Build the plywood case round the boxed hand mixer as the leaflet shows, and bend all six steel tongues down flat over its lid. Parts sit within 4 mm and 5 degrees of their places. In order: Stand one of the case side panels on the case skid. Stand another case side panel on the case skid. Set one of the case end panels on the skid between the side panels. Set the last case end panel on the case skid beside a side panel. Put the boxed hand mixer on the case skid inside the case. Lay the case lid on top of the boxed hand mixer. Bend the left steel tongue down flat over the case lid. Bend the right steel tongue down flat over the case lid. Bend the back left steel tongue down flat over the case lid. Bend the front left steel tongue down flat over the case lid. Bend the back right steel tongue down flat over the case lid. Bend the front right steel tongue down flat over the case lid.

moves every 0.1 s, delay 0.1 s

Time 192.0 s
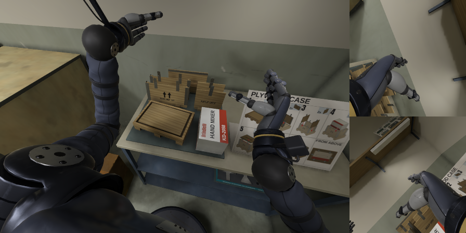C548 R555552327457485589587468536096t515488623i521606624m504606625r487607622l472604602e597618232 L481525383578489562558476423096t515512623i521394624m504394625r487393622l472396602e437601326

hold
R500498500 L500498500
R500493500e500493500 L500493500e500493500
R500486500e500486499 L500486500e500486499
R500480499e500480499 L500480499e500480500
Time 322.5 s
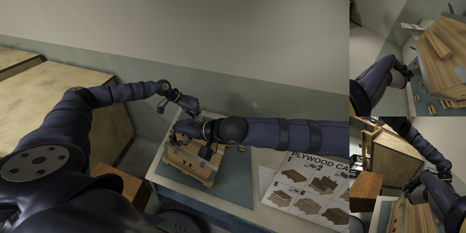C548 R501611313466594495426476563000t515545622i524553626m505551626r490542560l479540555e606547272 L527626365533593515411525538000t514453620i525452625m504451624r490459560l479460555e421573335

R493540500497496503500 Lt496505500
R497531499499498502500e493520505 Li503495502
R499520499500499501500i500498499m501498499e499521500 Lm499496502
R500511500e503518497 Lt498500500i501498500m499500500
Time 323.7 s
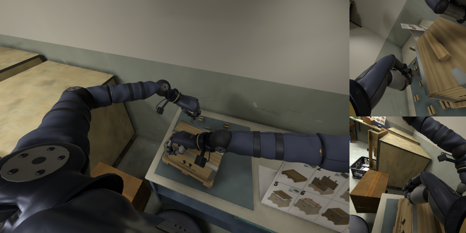C548 R500625315462592491425475561000t516545622i524553626m506551626r490542560l479540555e603557274 L525625363533593515411525538000t513464623i525448626m505448627r490460566l478461559e419573334

R505497510e502505498 L494497489t501498500
R506498511 L494499488t502491497i498507497m500506497r500500499
R507500512m499499500 L494501488t504476490i496513494m499513493r500500497l501499498
R507502512 L493504489t506466480i495519490m498518488
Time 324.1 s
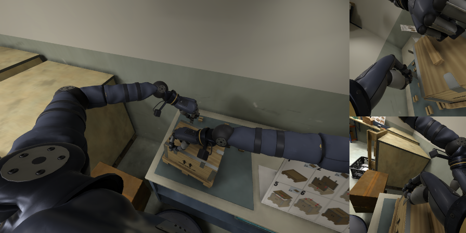C548 R502625319462592491424475560000t515545622i524553626m506551626r490542560l479540555e604561273 L523624359533593516411525538000t514459623i523453624m507452625r490460565l479461559e416571333

R507505511 L493506490t505470483i496514492m497514490r500500497l501499497
R507507511 L493509491t504478489i498509495m497510494r500500497
R507511510 L495513491t502488494i500506497m497505497r500500497l500500498e497500498
R507516510 L497517494t501497498i501501499m498502499r500500497l500500498
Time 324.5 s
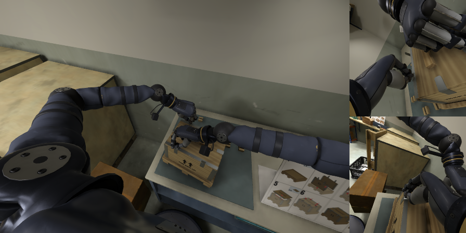C548 R504627322462592491424475560000t515545622i524553626m505550625r490542560l479540555e605566273 L521627356533593516411525538000t514456621i523453624m506452624r490460561l479460556e414571332

R507517509 L499516497t501506501i501497501m499498501r500500497l500500498
R505514505 L500512499t501505501l500499498
Lr500499499
Lm501500500r499498500
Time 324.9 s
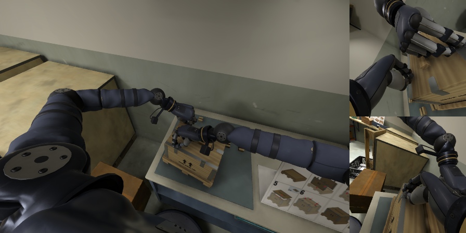C548 R504629325462592493425473560000t515545622i524553626m505550624r490542560l479540555e605569273 L521629355533593516411525538000t514461622i523453624m505450625r490460559l479459553e413572332

Ll500500501
Lr500499501
Rt501500500 Lr500500501l500501501
R503510502 L500508502
R503507502 L500505503i501497501m500501499
R504502501 L502500502t501498500i501498501m500502499r500500501l501500501
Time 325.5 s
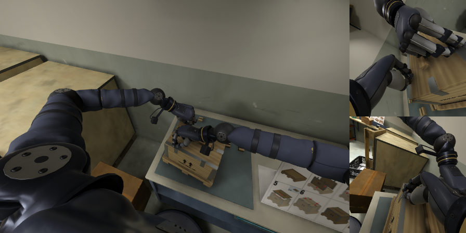C548 R504628324462592493425474560000t516544622i524553626m505550624r490542560l479540555e605568273 L521629355533593515411525538000t514462622i523453624m506450625r490458560l478460554e413572332

R507495496 L508492501t503483493i498506497m499509495
R512487489e513482493 L517485500t505470485i496514494m499515491r500500499l501500500
R519482478 L529482496t506468482i495516492m499516490r500499497l500499498
R525483468 L540483492t504479489i497513494m500510494e531495517
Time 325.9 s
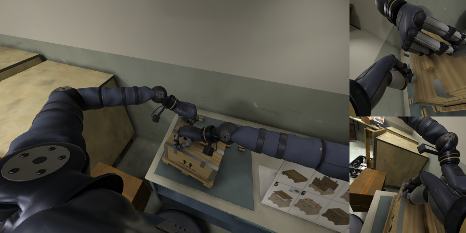C548 R508624320463592492424475561000t516544622i524553626m505551626r490542560l479540555e610561267 L525624353533593515411525538000t514455620i521450625m505454623r490458560l479460555e417571333

R530487462 L548486492t503487493i501510495m499506496r500499497l500499498
R532492461 L550491493t501496497i500505498m499502499l500499498
R529498464499500500500m500499499e527493464 L546498494t499505500i500499500m500498501r500499498
R523504470 L538503495t499509502i500498501m502495503r500499498l500499498
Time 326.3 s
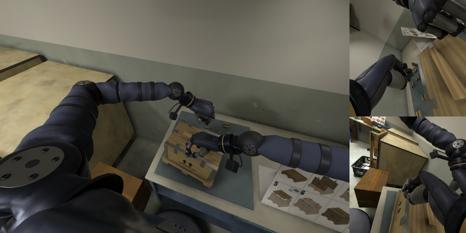C548 R521619305462592492425474561000t516544622i524553626m505551626r490542560l479540555e623556253 L545620351532593515411525538000t515455619i525451625m504455622r490457557l478458552e434570341

R515510480m501499499 L524509496r499500500l500501500
R508514488 L513513498i500499501r500501502l501501502
R503513495t501501500 L505513500t501492498i499505498m500504498r500501504l501502503
R500510499 L501510500t503476490i496513494m499512493r500501503
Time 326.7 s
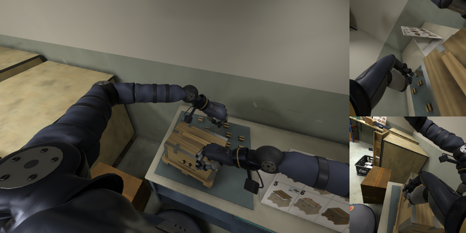C548 R527624297462592492425475561000t516544622i524553626m506551625r490542560l479540555e627560247 L555624349532593515411525538000t515462621i525449626m505451625r490458557l478459552e442573342

Rm500498500 Lt505466481i494518490m499517488r499500500l500500501
Lt504474486i495513493m498513491r500499497l500499498
R500500500 Lt502483491i497508496m497509494
Lt501492496i500505498m498504498l500499498
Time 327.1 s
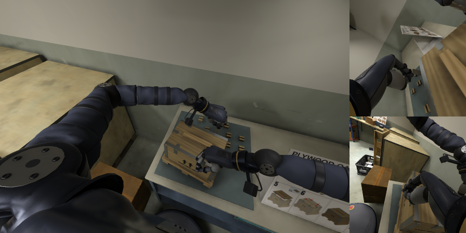C548 R527626297463592491425475561000t516544622i524553626m506550626r490542560l479540555e626560247 L555626349533593515411525538000t515455620i522451625m506453623r490458557l478459552e442574341

R501500502 L499500499t500500499i501502500m498500500r500499498l500499498
R503499507 L496499494t499508502i500497502m498497502r500499498
R505498510 L494498490r499500500l501500500e493495500
R506497510 L494496489r500501502l501501502e494492501
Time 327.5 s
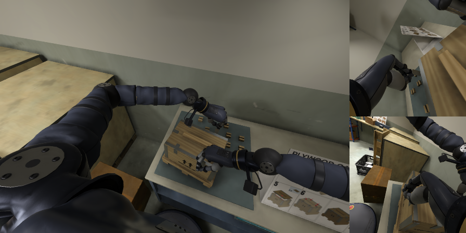C548 R528625299463592491425475561000t516544622i524553626m506550626r490542560l479540555e626562246 L554625348533593515411525538000t515459620i525450626m505451625r490457555l478458550e440573341

R506496509 L494497489t501492498i499504499m500504498r500502504l501501504
R507498510 L493499488t503476490i497511495m500512493r500501503
R507500512 L493501488t505466481i495517490m499517488r500500501l500500501
R507502512 L494503488t504474486i495513493m498513491r500499497l500500498
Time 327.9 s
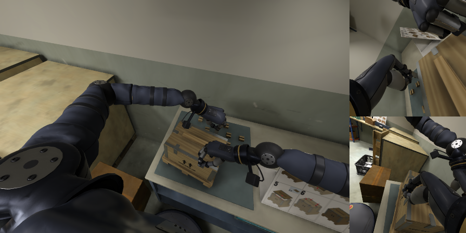C548 R530625303463592491424475561000t516544622i524553626m506551626r490542560l479540555e626564246 L552624344533593516411525538000t516456620i525453625m507453624r490458559l479459554e437571341

R506505511 L494506488t502483492i497508496m498508495r500499497
R506507510 L495509489t501492496i501506498m498504498l500499498
R507511510 L496513491499501501500t499500499i502502499m498499500r500499498l500499498
R507515510e498508501 L497517494t498508501i501497501m498496502r500499498
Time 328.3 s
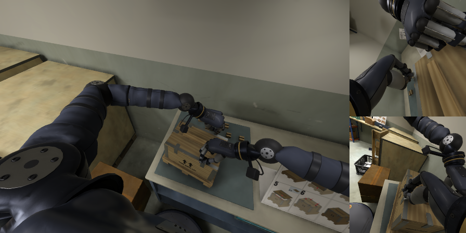C548 R532626306462592491424475561000t516544622i524553626m506550626r490542560l479540555e626567247 L550626340533593516411525538000t516455620i525452625m506453624r490457556l478458551e436572341

R506517509e497508502 L498517497r500499500l501500500
Re498506501 L499512499r500501502l501501502
Lt500502501m500501500r500501504l501501503
R504511501m499501501 Lt502484494i498505498m500509495r500501504l500501503
